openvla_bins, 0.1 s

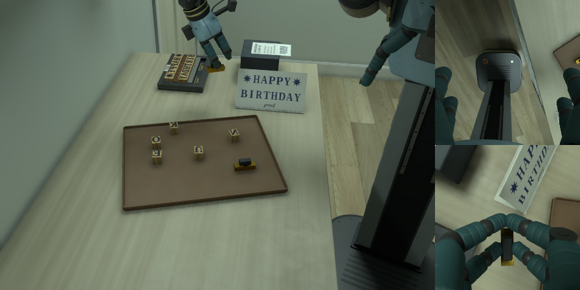R 9 -219 1091, 39 65 66, 31 58 -76, 0, tips 19 -7 128, 19 5 128, -19 11 130, -19 -12 130. L 283 -88 609, 0 79 61, -88 -29 37, 112, tips 19 66 131, 19 -66 131, -19 -66 131, -19 66 131. Base. Camera 629, 1 -79 -61

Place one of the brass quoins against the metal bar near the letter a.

121 122 139 128 105 110 0 128 123 131 128 136 132 128 136 133 128 120 132 128 128 128 128 128 128 255 128 128 128 128 128 128 128 128 128 128 128 128 128 128 128
